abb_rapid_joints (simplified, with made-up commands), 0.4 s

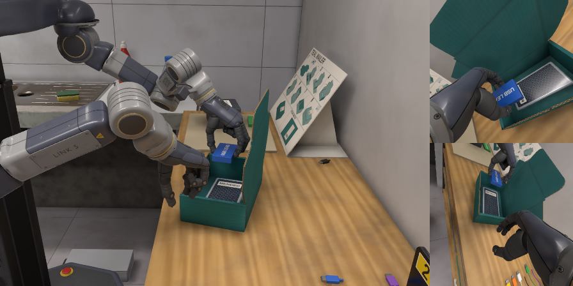R joints 49 68 -61 81 85 -84 -37, 540 -208 927, 0 0 -100, 48 88 0, 31, tips 14 23 125, 23 69 125, 7 69 125, -10 40 66, -21 39 59. L joints 17 60 -58 90 25 -94 47, 568 60 909, 0 1 -100, -100 0 0, 45, tips 15 -16 124, 23 -76 125, 6 -76 125, -10 -43 56, -22 -42 51. Torso joints 509. Base. Camera 769 -844 1335, -23 89 -40, 97 25 1
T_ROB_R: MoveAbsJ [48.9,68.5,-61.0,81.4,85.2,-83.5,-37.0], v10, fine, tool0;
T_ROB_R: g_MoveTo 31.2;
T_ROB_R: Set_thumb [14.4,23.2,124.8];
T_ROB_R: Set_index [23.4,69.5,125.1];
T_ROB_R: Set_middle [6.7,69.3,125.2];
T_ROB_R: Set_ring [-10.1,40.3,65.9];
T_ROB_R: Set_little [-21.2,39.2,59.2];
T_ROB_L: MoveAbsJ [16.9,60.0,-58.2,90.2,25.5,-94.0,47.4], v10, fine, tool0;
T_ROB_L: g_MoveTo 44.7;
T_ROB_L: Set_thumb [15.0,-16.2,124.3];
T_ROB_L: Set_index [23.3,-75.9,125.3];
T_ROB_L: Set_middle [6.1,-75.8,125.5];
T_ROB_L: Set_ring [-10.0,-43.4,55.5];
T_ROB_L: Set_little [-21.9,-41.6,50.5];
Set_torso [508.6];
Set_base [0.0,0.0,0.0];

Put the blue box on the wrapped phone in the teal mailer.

T_ROB_R: MoveAbsJ [48.9,68.5,-60.9,81.4,85.3,-83.6,-36.9], v10, fine, tool0;
T_ROB_R: Set_thumb [14.5,22.5,124.4];
T_ROB_R: Set_index [23.4,69.1,124.8];
T_ROB_R: Set_middle [6.7,69.4,125.2];
T_ROB_R: Set_ring [-10.2,40.3,66.1];
T_ROB_R: Set_little [-20.9,39.2,59.2];
T_ROB_L: MoveAbsJ [2.4,63.2,-59.0,78.5,22.8,-90.6,54.7], v300, fine, tool0;
T_ROB_L: g_MoveTo 29.9;
T_ROB_L: Set_thumb [15.3,-31.0,121.5];
T_ROB_L: Set_index [22.7,-69.0,124.4];
T_ROB_L: Set_middle [5.7,-68.5,123.2];
T_ROB_L: Set_ring [-10.1,-43.7,55.4];
T_ROB_L: Set_little [-21.1,-40.8,51.2];
Set_base [0.0,-0.2,0.0];
